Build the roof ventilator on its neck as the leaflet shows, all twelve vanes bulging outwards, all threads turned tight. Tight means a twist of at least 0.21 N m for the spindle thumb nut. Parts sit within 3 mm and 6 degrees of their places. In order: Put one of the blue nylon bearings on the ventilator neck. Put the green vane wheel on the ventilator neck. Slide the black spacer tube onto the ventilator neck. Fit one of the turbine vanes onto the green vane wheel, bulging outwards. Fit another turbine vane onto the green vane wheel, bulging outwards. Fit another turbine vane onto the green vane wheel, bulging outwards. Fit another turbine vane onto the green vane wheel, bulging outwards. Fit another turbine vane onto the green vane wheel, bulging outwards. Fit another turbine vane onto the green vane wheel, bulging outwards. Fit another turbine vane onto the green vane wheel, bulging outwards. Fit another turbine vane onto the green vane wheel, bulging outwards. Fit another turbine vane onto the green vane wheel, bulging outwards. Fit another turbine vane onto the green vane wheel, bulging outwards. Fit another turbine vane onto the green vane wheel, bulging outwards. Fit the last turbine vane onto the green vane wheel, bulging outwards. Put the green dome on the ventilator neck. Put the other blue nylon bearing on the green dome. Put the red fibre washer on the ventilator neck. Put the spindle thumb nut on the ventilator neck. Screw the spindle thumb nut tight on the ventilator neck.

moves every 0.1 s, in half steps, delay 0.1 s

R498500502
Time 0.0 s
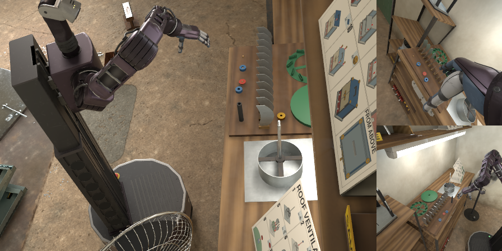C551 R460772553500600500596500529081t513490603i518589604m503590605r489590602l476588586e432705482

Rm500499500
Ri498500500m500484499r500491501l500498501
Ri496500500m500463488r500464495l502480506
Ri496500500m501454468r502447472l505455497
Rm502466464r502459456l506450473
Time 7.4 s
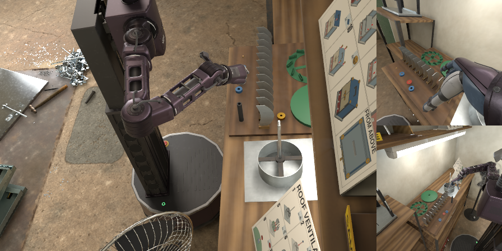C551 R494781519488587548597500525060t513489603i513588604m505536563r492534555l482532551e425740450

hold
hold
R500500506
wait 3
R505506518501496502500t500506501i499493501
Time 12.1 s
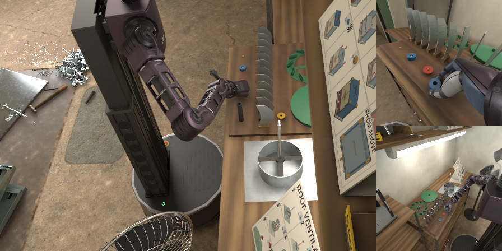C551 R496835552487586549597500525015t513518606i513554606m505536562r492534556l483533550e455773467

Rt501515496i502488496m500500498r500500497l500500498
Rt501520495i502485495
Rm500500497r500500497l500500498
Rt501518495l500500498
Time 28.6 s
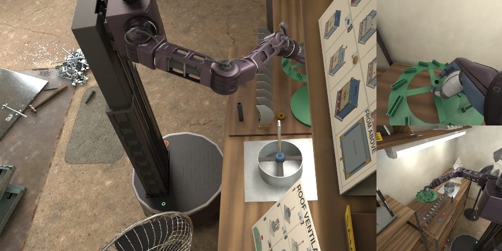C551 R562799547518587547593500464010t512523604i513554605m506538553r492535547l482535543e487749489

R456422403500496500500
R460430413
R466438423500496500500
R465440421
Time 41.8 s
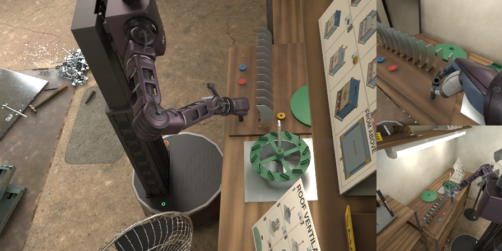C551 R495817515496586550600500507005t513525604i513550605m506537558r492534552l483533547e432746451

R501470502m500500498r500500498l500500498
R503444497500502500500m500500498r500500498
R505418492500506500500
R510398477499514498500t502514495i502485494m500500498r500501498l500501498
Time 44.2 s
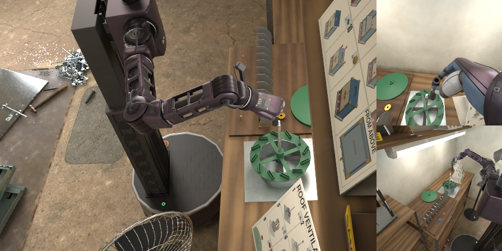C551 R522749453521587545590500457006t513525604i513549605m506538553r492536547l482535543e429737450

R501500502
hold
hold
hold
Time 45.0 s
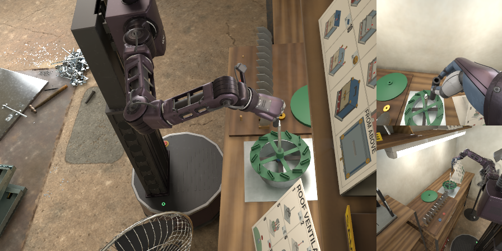C551 R522750452522586545590500457006t513525604i513549605m506538553r492536547l482535543e429737450

R508502525499500496500
R510502532
R512502530499500496500
R508504521
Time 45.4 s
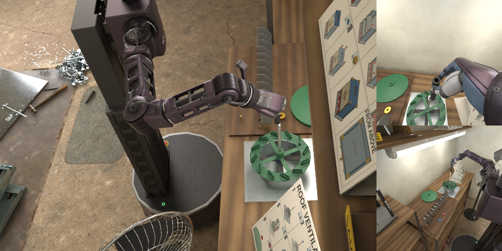C551 R523750456523586545590499457006t513525604i513549605m506538553r492536547l482535543e429737450

R504506509
R499504503
R498504501
R499504503
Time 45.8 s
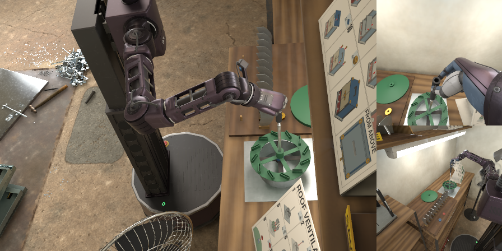C551 R524751458524586545590498457006t513525604i513549605m506538553r492536547l482535543e429737450

R499508503
R499514503
R499522503
R499526503
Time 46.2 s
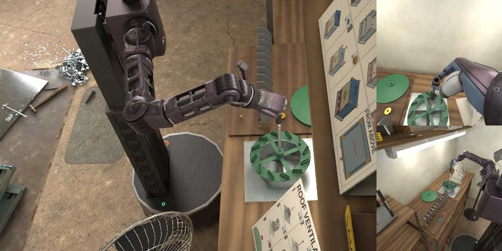C551 R524754458524586545590498457006t513525604i513549605m506538553r492536547l482535543e428737450

R499524503
R499516503
hold
Rt499514496
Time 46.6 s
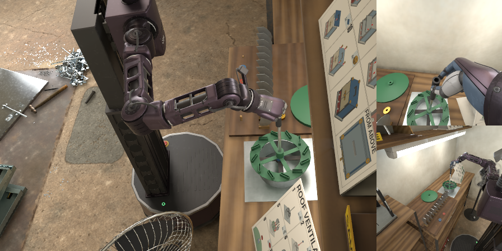C551 R524757458524586545590497457006t514525604i513549605m506538553r492536547l482535543e427737450

hold
hold
R503502503
R506502504
R504502505
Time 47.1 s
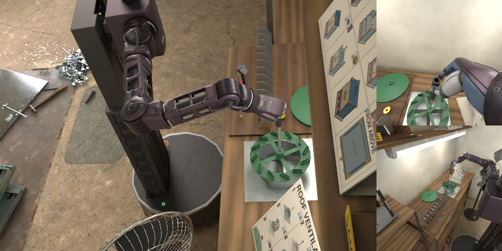C551 R524757458524586545590497457006t514525604i513549605m506538553r492536547l482535543e427737450

hold
R497502503
hold
R498502501
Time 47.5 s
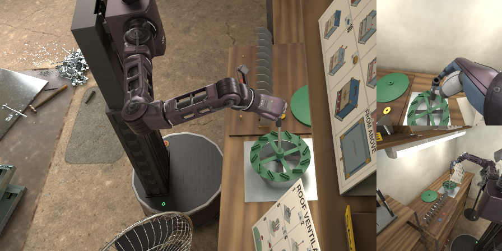C551 R524757458524586545590497457006t513525604i513549605m506538553r492536547l482535543e427737450

R500502500
R502502499
hold
R504502500
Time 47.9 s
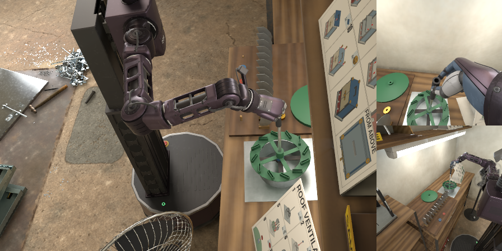C551 R524757458524586545590497457006t513525604i513549605m506538553r492536547l482535543e427737450

R505502502
R504502505
hold
R500502506
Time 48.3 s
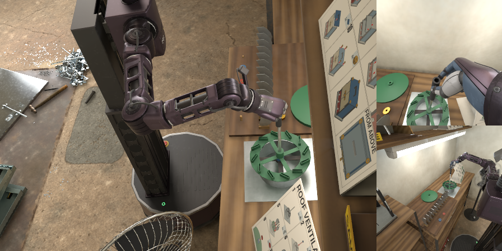C551 R524757458524586545590497457006t513525604i513549605m506538553r492536547l482535543e427737450

hold
R500504504
R500504500
R500504500
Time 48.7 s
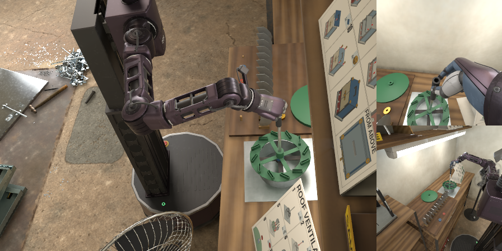C551 R524757458524586545590497457006t513525604i513549605m506538553r492536547l482535543e427737450

hold
hold
R503502503
R504502505
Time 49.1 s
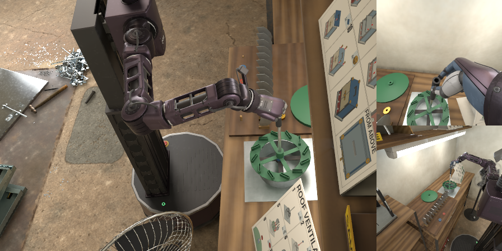C551 R524757458524586545590497457006t513525604i513549605m506538553r492536547l482535543e427737450

hold
R500502506
R498502505
R496502501
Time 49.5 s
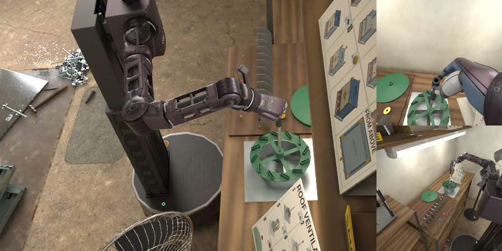C551 R524757458524586545590497457006t513525604i513549605m506538553r492536547l482535543e427737450

hold
R499502498
Rt500515495i502487495
R502502499
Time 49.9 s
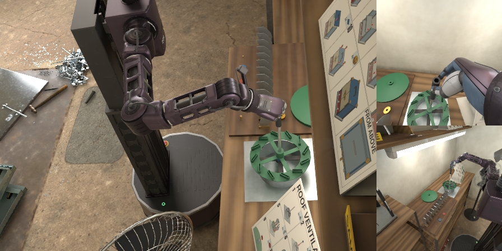C551 R524757458524586545590497457006t513525604i513549605m506538553r492536547l482535543e427737450

R504502500
R505502502
R504502505
R503502507
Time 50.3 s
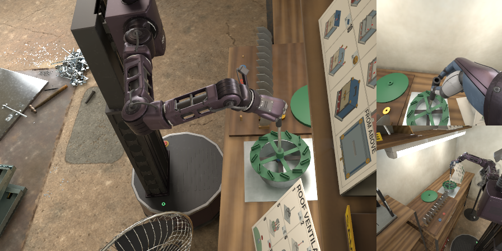C551 R524757458524586545590497457006t513525604i513549605m506538553r492536547l482535543e427737450

hold
R500502506
R499504503
R498504501
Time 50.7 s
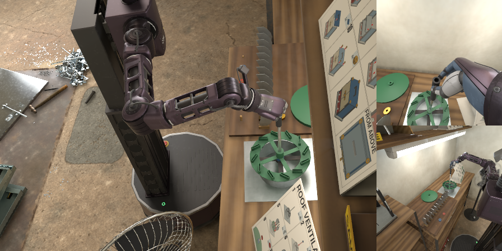C551 R524757458524586545590497457006t513525604i513549605m506538553r492536547l482535543e427737450

hold
hold
R501504502
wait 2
R503502503
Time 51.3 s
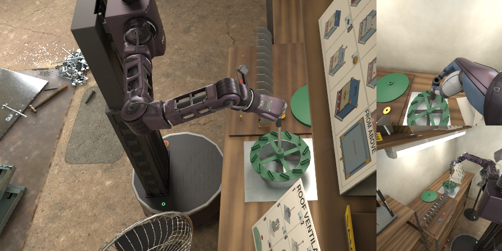C551 R524757458524586545590497457006t513525604i513549605m506538553r492536547l482535543e427737450

R506502504
R504502505
R500502506
R497502503
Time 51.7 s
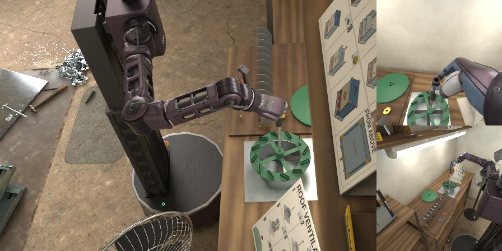C551 R524757458524586545590497457006t513525604i513549605m506538553r492536547l482535543e427737450

R496502501
R496502500
R497502499
R502502499
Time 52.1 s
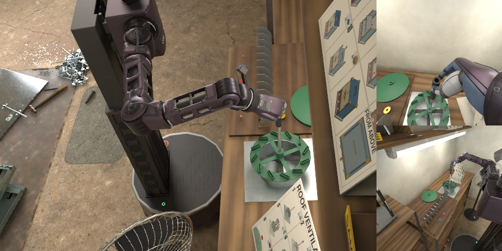C551 R523757458524586545590497457006t513525604i513549605m506538553r492536547l482535543e427737450

R504502499
R505502502
R505502502
R504502505
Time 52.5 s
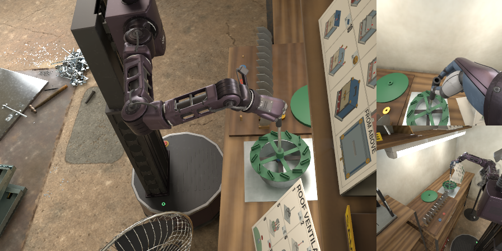C551 R524757458524586545590497457006t513525604i513549605m506538553r492536547l482535543e427737450

R502502506
R501502508
R498502507
R499504503
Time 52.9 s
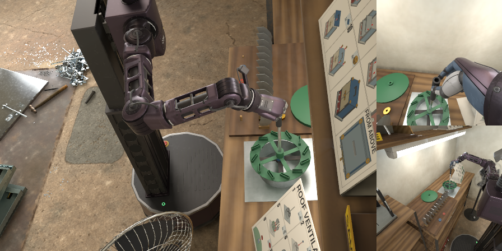C551 R524757458524586545590497457006t513525604i513549605m506538553r492536547l482535543e427737450

hold
R500504500
hold
hold
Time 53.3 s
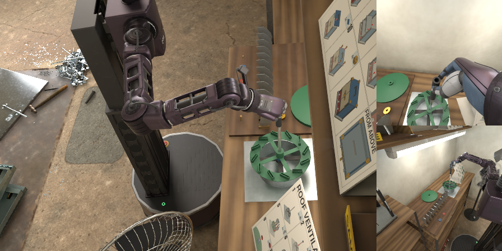C551 R524757458524586545590497457006t513525604i513549605m506538553r492536547l482535543e427737450

hold
R501500502
R501496504
R501496504
Rt502515495
hold
